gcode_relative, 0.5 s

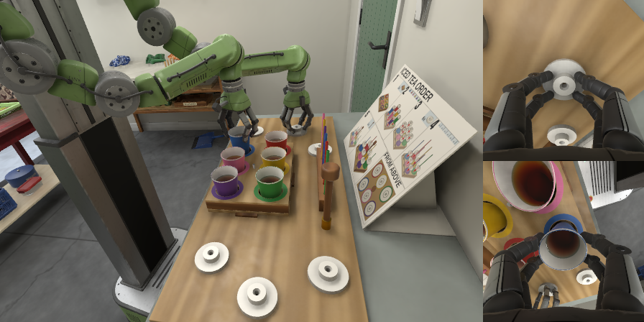R 385 147 119, 0 0 -100, -96 26 0, 52, tips 19 -35 146, 18 33 146, -18 33 146, -18 -34 146. L 523 378 36, 0 0 -100, 76 65 0, 31, tips 18 24 147, 18 -24 147, -18 -24 146, -18 24 146. Base. Camera 718 -547 524, -37 75 -55, 92 36 -12

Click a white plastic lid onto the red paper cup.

T1 G91 G1 X0.1 Y0.2 Z-17.7 A0.0 B0.0 C0.0 S37.3
